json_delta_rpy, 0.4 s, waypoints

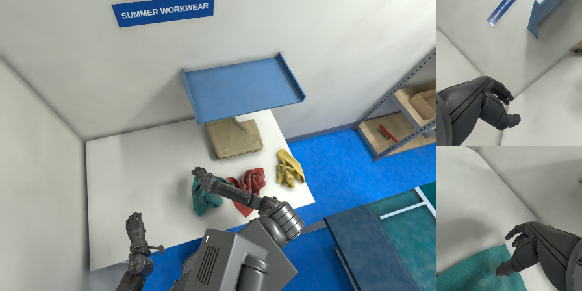R 479 -159 43, 4 0 -100, 99 -15 4, 50, tips 9 9 107, 23 73 105, 0 70 105, -12 71 103, -24 72 93. L 416 169 201, 54 -15 -83, -80 22 -56, 27, tips 12 -19 104, 17 -59 105, 3 -59 106, -10 -60 102, -23 -61 92. Base. Camera 119 49 1214, 35 -32 -88, -59 -80 6

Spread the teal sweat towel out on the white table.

{"right": {"position": {"x": -2.9, "y": 6.1, "z": 1.3}, "rotation": {"roll": -0.2, "pitch": 2.4, "yaw": -23.5}, "grip": 0.77, "thumb": {"thumb_x": 1.5, "thumb_y": -6.5, "thumb_z": -1.9}, "index": {"index_x": -4.6, "index_y": 3.7, "index_z": 0.8}, "middle": {"middle_x": 1.9, "middle_y": 6.4, "middle_z": -0.1}, "ring": {"ring_x": 1.8, "ring_y": 4.2, "ring_z": -1.2}, "little": {"little_x": 1.0, "little_y": 5.0, "little_z": -2.0}}, "left": {"position": {"x": 0.0, "y": 0.4, "z": 0.0}, "grip": 0.33, "thumb": {"thumb_x": -0.1, "thumb_y": 0.6, "thumb_z": 0.9}, "index": {"index_x": 0.0, "index_y": 0.2, "index_z": 0.0}, "middle": {"middle_x": 0.1, "middle_y": -0.1, "middle_z": 0.1}, "ring": {"ring_x": 0.1, "ring_y": 0.6, "ring_z": 0.1}, "little": {"little_x": -0.6, "little_y": 0.5, "little_z": -0.5}}, "base": {"forward": 0.0, "left": -0.2, "turn_left": 0.0}}
